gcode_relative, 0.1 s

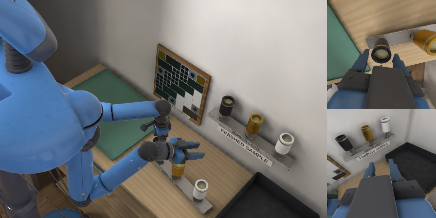R 467 -427 359, 83 -45 -32, -48 -88 0, 42. L 523 -178 147, 0 0 -100, -51 -86 0, 71. Base. Camera -364 -881 1573, 54 42 -73, 68 -73 8

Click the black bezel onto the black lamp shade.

T2 G91 G1 X0.2 Y-0.1 Z-0.7 A0.0 B-0.3 C0.0 S43.5
